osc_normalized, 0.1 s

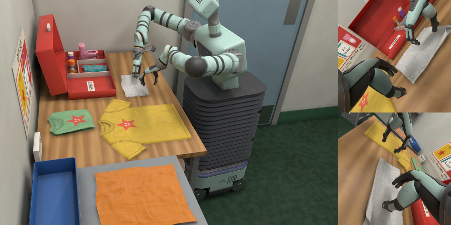R 499 -123 836, -1 0 -100, 55 83 -1, 48, tips 12 9 104, 18 70 105, 3 70 105. L 482 40 862, -1 0 -100, -96 29 0, 44, tips 12 -11 104, 18 -68 105, 3 -68 105. Base. Camera 985 1469 1671, -34 -77 -55, -93 36 7

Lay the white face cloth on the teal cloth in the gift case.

[0.022, 0.031, -0.005, -0.001, 0.008, 0.110, -0.22, 0.000, 0.000, 0.000, 0.000, 0.000, 0.000, 0.000, 0.000, 0.000, 0.006, 0.030, 0.009, 0.000, 0.000, 0.000, -0.12, 0.000, 0.000, 0.000, 0.000, 0.000, 0.000, 0.000, 0.000, 0.000, 0.000, 0.000, 0.000]
